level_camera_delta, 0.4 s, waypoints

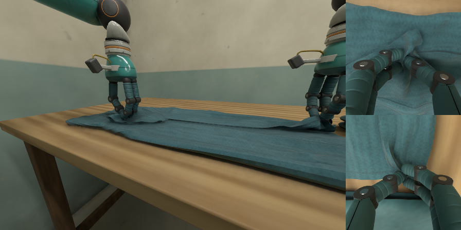R 349 66 263, 1 100 -1, 41 1 91, 0, tips 0 -6 146, 12 5 147, -12 6 147. L -138 80 327, 0 100 -1, -91 0 41, 0, tips 0 9 147, 12 -7 148, -12 -7 148. Base. Head 34 15. Camera 115, 0 26 97, 100 0 0

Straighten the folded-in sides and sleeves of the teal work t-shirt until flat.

R500500500t500515493i500488494m500489495 L502479507t500484492i500514494m500513494
